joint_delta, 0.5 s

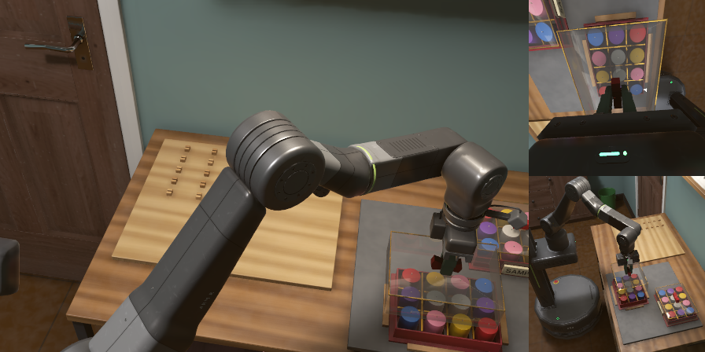R joints 48 51 53 0 76 41, 438 -521 156, 0 0 -100, -100 -1 0, 16. Torso joints 403. Base. Camera -354 -319 1066, 72 12 -68, 18 -98 1

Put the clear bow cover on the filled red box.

R517524471498504484493 B500500500
